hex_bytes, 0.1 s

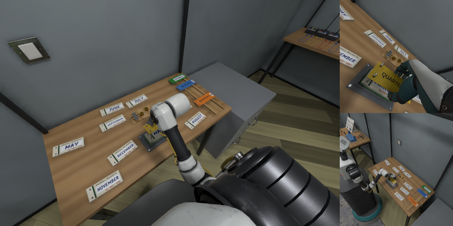R -37 543 394, 2 100 1, -63 1 78, 53, tips 15 11 124, 21 80 126, 4 80 126, -12 78 121, -28 76 109. Base. Head -34 49. Camera 659, 2 77 64, 100 -3 0

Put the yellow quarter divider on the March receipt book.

7FE7FC88E7FD7EB80798A800800800800800800800800800800800800800800800800800800800800
